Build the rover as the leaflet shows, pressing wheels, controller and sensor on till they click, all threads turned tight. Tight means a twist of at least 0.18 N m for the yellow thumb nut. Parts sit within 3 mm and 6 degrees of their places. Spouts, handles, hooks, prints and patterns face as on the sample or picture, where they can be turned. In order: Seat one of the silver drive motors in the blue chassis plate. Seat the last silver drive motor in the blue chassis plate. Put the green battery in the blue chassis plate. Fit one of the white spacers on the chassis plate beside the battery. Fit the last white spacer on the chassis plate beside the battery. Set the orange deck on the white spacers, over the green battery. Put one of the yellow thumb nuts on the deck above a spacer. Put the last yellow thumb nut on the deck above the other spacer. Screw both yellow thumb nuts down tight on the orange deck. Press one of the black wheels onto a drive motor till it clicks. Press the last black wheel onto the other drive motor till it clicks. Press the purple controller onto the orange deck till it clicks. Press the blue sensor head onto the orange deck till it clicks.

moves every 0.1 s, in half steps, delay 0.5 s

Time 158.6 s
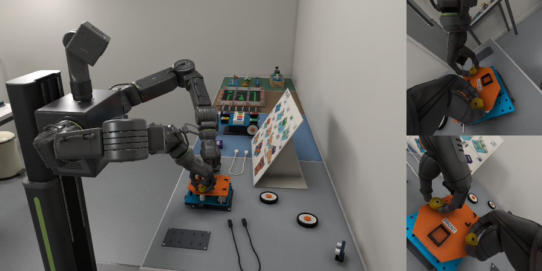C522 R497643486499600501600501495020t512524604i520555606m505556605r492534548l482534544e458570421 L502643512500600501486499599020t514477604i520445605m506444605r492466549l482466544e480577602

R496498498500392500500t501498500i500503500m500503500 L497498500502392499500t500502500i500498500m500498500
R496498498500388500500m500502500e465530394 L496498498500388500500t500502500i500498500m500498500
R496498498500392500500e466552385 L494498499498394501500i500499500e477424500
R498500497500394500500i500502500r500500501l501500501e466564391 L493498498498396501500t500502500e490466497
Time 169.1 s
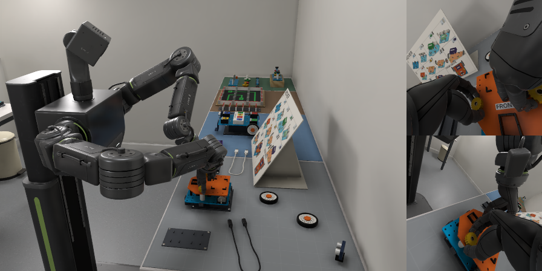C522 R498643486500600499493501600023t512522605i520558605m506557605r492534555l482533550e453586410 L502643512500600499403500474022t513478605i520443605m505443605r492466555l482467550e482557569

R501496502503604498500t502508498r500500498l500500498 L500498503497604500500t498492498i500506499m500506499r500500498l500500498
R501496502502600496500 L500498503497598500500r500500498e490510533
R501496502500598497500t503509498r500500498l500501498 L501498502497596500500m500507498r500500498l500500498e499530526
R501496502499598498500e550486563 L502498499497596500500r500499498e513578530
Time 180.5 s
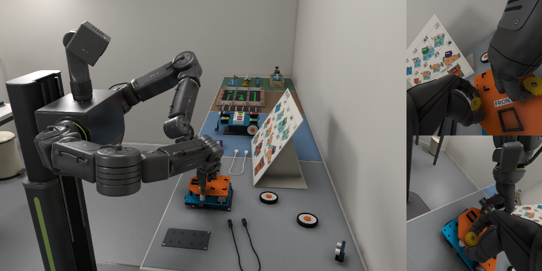C522 R498643486499600498490501599027t513520604i520559605m506559605r492534555l482533550e454586410 L502643512500600499404500472026t513480604i520441605m505441605r492467552l482467546e483560570

R495498504502606499500t501506499l501500498e488462501 L500498503498610501500t501488497i500506498m500506498r500500497e498564624
R495496504502604499500t501507498i499496499m500495499r500500498e503504500 L500498503498608501500t500490498i500505499l501500498e492562609
R497496502503604498500t502508498r500500498l500500498 L498500501497606500500r500500498l501500498e488546581
R501496502502600496500t502509498i500494499m500494498r500500498 L497498500497600500500r500500498
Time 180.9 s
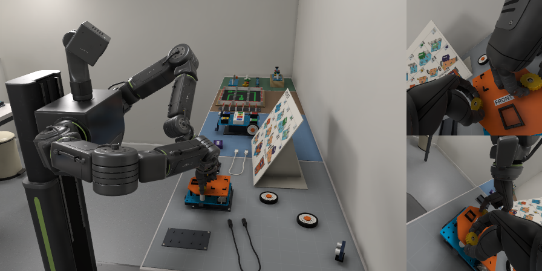C522 R498643486500600498506502600023t513523604i520558605m506558605r492534555l482533550e451582408 L502643512500600500401500487023t513478604i520442605m505442605r492466553l482467548e480555572

R501496502502596496500r500500498l500500498 L498498501497594500500i499505499m500505499r500500498l500500498e488496521
R500496503500594497500t502510498r500500498e543492550 L502498499497590500500r500500498l500500498e501528522
R498496501499596498500i499496499r500501498l500501498e549472568 L503498498496592498500e514586532
R498496501499598498500e547444590 L502498499496596498500r499499498l500499498e524624532
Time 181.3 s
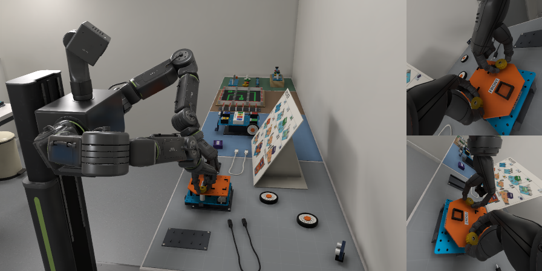C522 R497644486498600498571503570021t512524604i520557605m505557605r492534552l483533547e448574408 L501643512499600501418499557020t514475604i520443605m505443604r492466552l482467548e480563592

R500498503498606501500e545418616 L498498501497608500500
R498498501498620501500e537400650 L498498501498622501500t499489497i500502499m500502499
R499496498497602500500t501505499i500498500m500498500e522412636 L497498500497604502500t499495499i500502500m500501500
R499496498496564498500t501500500i501500500m501500500e507440592 L496498498497564502500t500501500i500501500m500501500r501501501l500501501
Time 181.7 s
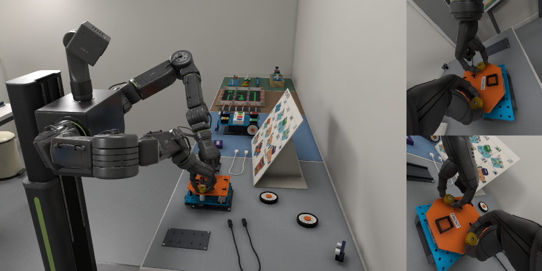C522 R497643486499600501598501520020t512523604i520556605m505556605r492533549l482533545e453576412 L501643512499600501462498593019t513475604i520444605m505443605r492466550l483467545e478565598

R499496498499498498500t501499500i500501500m500501500e488458534 L496498498498498501500t500502500i499500500m500499500
R499496498500436500500t501499500i500502500m500502500e474480469 L496498498502434499500t500503500i500499500
R496498498500396500500t501499500i500503500m500502500 L496498501502396499500t499502500i500498500m500498500
R496498498500386500500t501499500i500502500m500502500e463522398 L496498501499386498500t500502500
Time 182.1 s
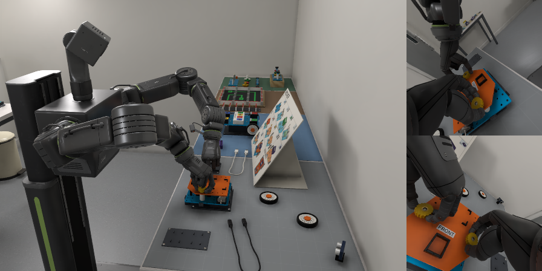C522 R497644487499600502591502459020t511524604i520556605m505556605r492534548l482534544e461564430 L502643512500600502522498597019t514476604i520444605m505444605r491465548l482466544e483584601

R496500498500388500500e463544388 L496498498499390498500e478426507
R498500497500390500500t500499500r500500501l500500501e462560389 L493498498498394501500t500501500e490462500
R498500497500390500500t500499500m500501500l500499503e461564402 L495498496498392501500
R498500497500392500500t500499500i500501500r499500504l500499502e465546426 L499496498497392500500
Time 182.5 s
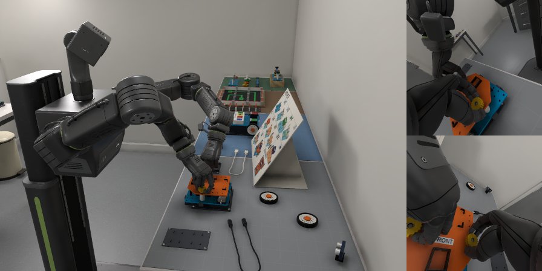C522 R498643487500600501586501449024t511521605i520557605m505557605r492534548l482534544e460555439 L502643512499600501534500594023t515479604i520443605m505443605r492466549l482467544e484586599

R497498500502396499500r500499504l501498503 L502496499498394497500i500501500m500501499e521518472
R500498500502400499500e485518474 L502496499498400497500
R504496502503404498500r500500502l500499502e496556468 L500496500499400498500e529500436
R504498502504402499500r500500502l500500501e506604461 L499498498499400498500e524464409
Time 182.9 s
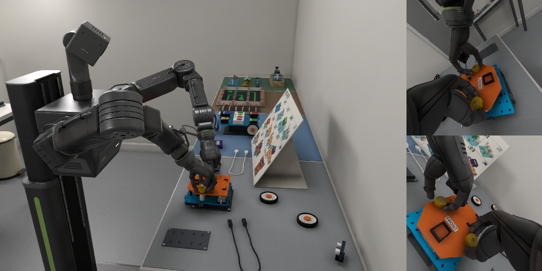C522 R497643487499600500599501513027t512520604i520559605m505559605r492534548l482534544e453560421 L502644512500600501469499595026t514480604i520441605m505441605r492466549l482467544e479574603

R500498500503398500500l500500501 L498500497502396499500e516430388
R498498497503386500500r500500502 L499500498502386499500e500406357
R496498501503378500500t501502500i500498500m500498500l500501502 L498498501502380499500t498498500i500502500m500501501r499500506l500500506e484400345
R495498504504406499500t501504500i500496500m500495500 L500496503502406499500i500501500m500500501e476420375
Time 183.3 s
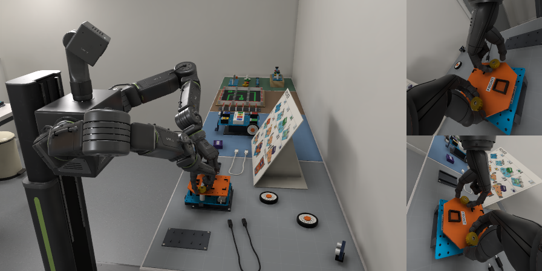C522 R497643486498600498573502569028t512519604i520560605m505560605r492533552l483532547e448565412 L501643512499600500419499559026t514480604i520442605m505441605r492466549l482467544e482576599

Rt501503500i500499500m500499500 Lt499494499i499502500m500502500r499499504l500500503
R497498502502482499500t501507499i499497500m500497499r500500499l500500499 Lt501490498i499504499m500504499r500499498l500499498e488476467
Rt501510497i499496499m500496498r500500497l501500498 L498498504502496499500t501490497i499505498m500504498l501500498
Rt500507498i499497499m500497499 Lt500492498i500506499m500505499l501499498
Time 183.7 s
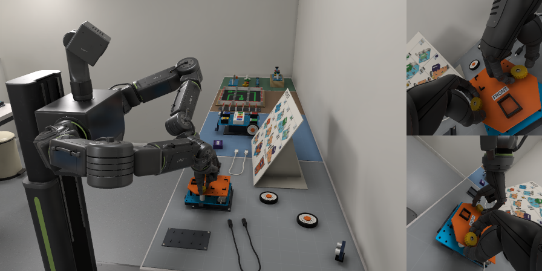C522 R498643486499600498522502598028t512519604i520560605m505560605r492533554l482532549e450581408 L501644511499600499400499502026t514480604i520442605m505441604r492466549l482467544e485567581

Rt500507498i500497499m500496499r500500497l501500498 Lr500500498l501499498
Rl500500498 Lt500492498m500504499r500500498l500500498
Rr500500498l500500498 Lr500500498l500500498
Rr500500498l500500498 Lt500491498r500500498l500500498
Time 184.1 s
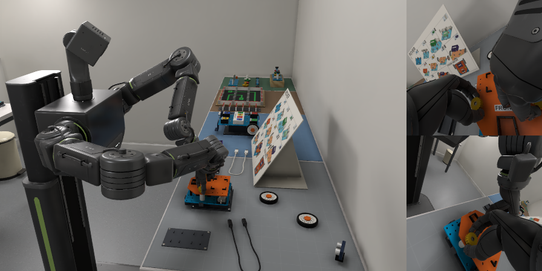C522 R498643486500600500481500598022t513523604i520558605m505557605r492533555l482533550e455587411 L502643512500600499407500462021t513476604i520443605m505442605r491466554l482467549e482557566

Rt501508499r500500498 Lr500500498
R498498504i499496499r500500498l500500498 L498498504r500499498l500499498
Rl500501498 Lt500489497i499506498m500505498
Rt500508498m500495499r499501499 Li499507498
L498498504
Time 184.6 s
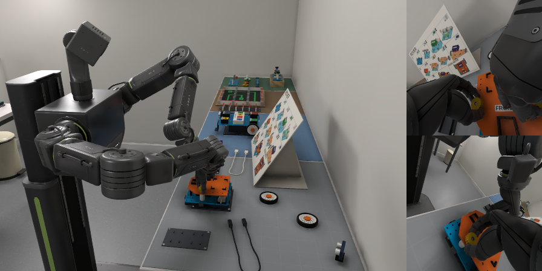C522 R498643486500600500480500598020t513524604i520557605m505557605r492533551l483533547e455587411 L502643512501600500407500462020t513476604i520444605m505443605r492466550l482466546e481556565

Lr499499499
Rt500507498i500497500m500496499r500501499l500501499
Rm500497499
R500498503500520500500t500506498i500498500r500501500l500501500 L498498504500520500500e495494514
R500498503498564501500l500500501 L498498504500564500500e491486544
R498498501497600500500t500505499m500498499r500501501 L498498504500600500500
R497498502499614498500t501507499m500497499 L497498502500616500500e500522613
R497498502502612499500t501509498i499495499m500495498e474428495 L497498502500614500500e503548628
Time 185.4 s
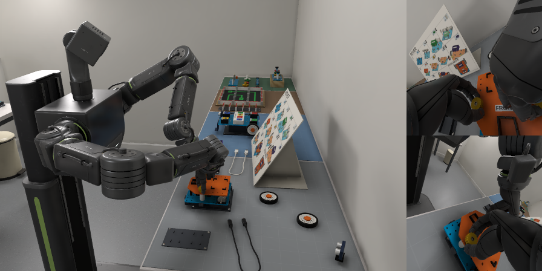C522 R498643486500600500481500598020t513524605i520556605m505556605r492534548l482534543e455587411 L502643512501600500407500462020t513476604i520445605m506444605r491464547l482465543e481556565

R497498502503608500500r500500499e486458501 L498498504498612501500e499562628
R497498502503608500500t501508498i499496499l500500499e500494503 L498498504497610500500e492562616
R498498504502608499500t501506498i499497499m500497499 L498498504497610500500e487554592
R500496503502606496500t502505499 L497498502499604498500e487532562
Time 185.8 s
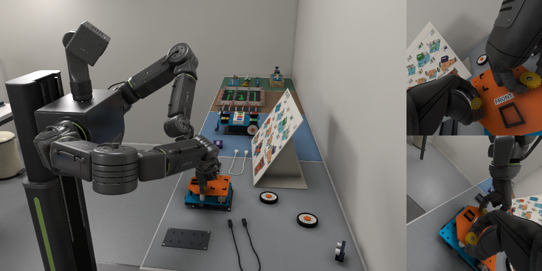C522 R498643486499600498510502599020t513524604i520557605m505557605r492535548l482535544e452583409 L502643512500600500401500490020t513476604i520445605m506444605r491464547l482465543e480554571

R501496502502600496500t502506499m500496499l501500500 L497498502497598500500
R501496502500596497500t503510497i499496499m499494498 L501498502497594500500e500528523
R500498503499596498500e549476568 L503496500496596498500e511576532
R500498503497598500500t502510497m500496498r500501500e550444593 L502496499496598498500e520616530
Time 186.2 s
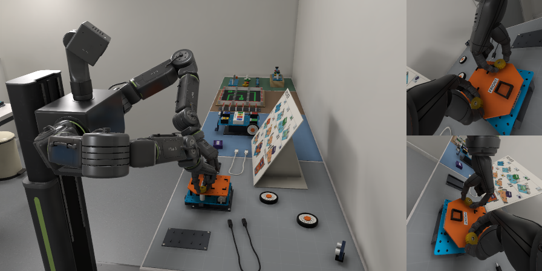C522 R497643486498600499574502567020t512524604i520556605m506557605r492535548l482535543e448575408 L502643512499600500420499560019t514476604i521444605m506443605r491464547l482465543e480563591

R500498503497608500500i500495499m500495498e546414621 L501498502496608501500
R500496500497620500500t502511497r500501499e537400650 L498498501497620502500
R500496500497606500500t501505499i500498500m500497500e523410640 L497496500497606502500t499495499i499503500m500503500
R500496500497568500500t501500500i499500500m500499500r500499500e507438600 L497496500496568501500t500501500i500501500m500501500
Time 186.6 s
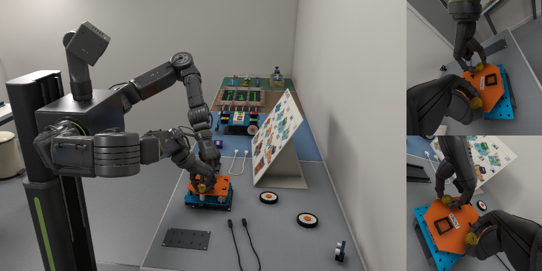C522 R497643486499600501599501515020t513524604i520556605m505556605r492535548l482535543e453576412 L501644512499600502467498594019t513475604i521444605m505443605r491464547l482465543e478567599

R499496498499506498500t501499500i499501500m500501500 L497498500497506500500t500501500i500499500m500499500
R499496498500442500500t501499500i500502500m500502500e477482470 L497498500500440500500t500502500i500499499m500499499
R497498500500400500500t501499500i500503500m500503500 L497498500502398499500t500502500i500498500m500498500
R496498498500386500500t501499500e464518402 L497498500500386500500t500502500i500498500m500498500
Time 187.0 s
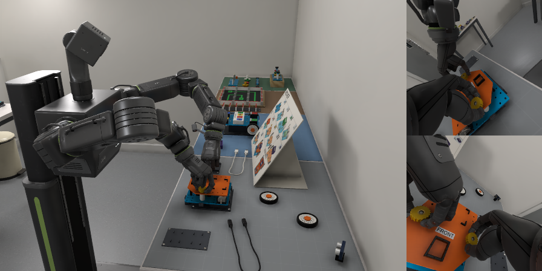C522 R497643487499600501588501453019t512524604i520556605m505556605r492536547l482535543e461564430 L502644513500600502530498595019t514476604i521445605m505443605r491464547l482465543e482584601

R496500498500386500500e463540390 L496498498497388500500t500502500e477426510
R498500497500390500500e460554390 L495498496497392500500e488460504
R498500497500390500500t500498500r500500502l500499501e460556403 L495498496497392500500e500496497
R499500498500392500500i500501500r500499503l500499504e465548424 L499496498497392500500m500501500
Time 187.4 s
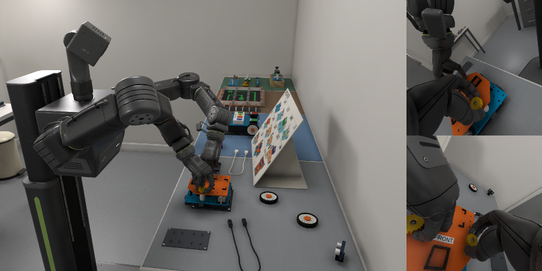C522 R498643487500600501589501454024t512521604i520557605m505558605r492535548l482535543e460556439 L502644513500600501528499596023t514478604i521443605m505441605r491464547l482465543e483587600

R499500498502398499500r500498504l500499504 L502496499496396498500
R502498499502404499500r500499505e483508478 L502496499498402497500
R503496500502406499500e494540472 L499496498499404498500
R504496502502404499500r500501503l500500501e504594462 L499498498500402500500t500501500r500501502l500500501e526470415
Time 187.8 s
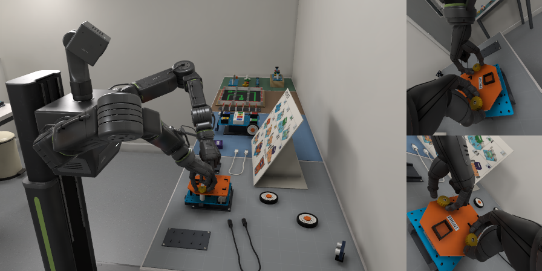C522 R497643487499600500598501519026t513521604i520559605m505560605r492535548l482535543e454560422 L501644513499600501463498593027t514480604i521441605m505439605r491464547l482465543e479576603

R500498500503400500500r500500502l500500501 L498498497500398500500t499501500i499499500r501502503l500500503e520438393
R498500497503388500500l500500501 L499498498502388499500e507410362
R496498498504376502500t500501500i500499500m500499500l500499502 L497498500503378498500i499502500m500501500r500501506l501502506e491396344
R495496504506398501500 L500496503503400498500i500501500m499500500r500500506e480414367
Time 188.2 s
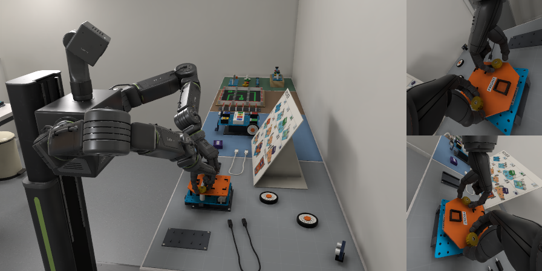C522 R497643486499600498569502572028t513519604i520560605m505560605r492534553l482533547e449565413 L502643513499600500417500555027t514480604i521441605m505440605r491464547l482465543e482577600

Rt500505499i500498499m500497499r500500499 Lt500495499i500503499m500502499r500500504l501501503e478442414
R498498504502510499500t500503500i500497500m500497500r499500500 L500498503502510499500t500491499i499505499m500504499r500499499l500500499e479458478
R500500503499572498500t500502500i500499500m500499500 L498498501500572500500t501489498i499505499m500505499r500500497
R498500501499608498500t500505499i500498500m500498499r500500499l501501499 L497498502500606500500m500504499l500500498
